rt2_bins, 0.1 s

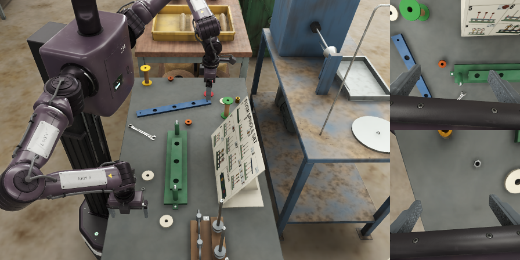R 248 -301 72, 0 0 -100, 96 27 0, 110. L 399 250 272, 0 0 -100, 20 -98 0, 110. Base. Camera 622 -809 1124, -18 67 -72, 96 27 2

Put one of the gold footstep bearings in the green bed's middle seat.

0 128 128 128 128 128 128 0 132 138 123 128 128 129 93 128 128 128
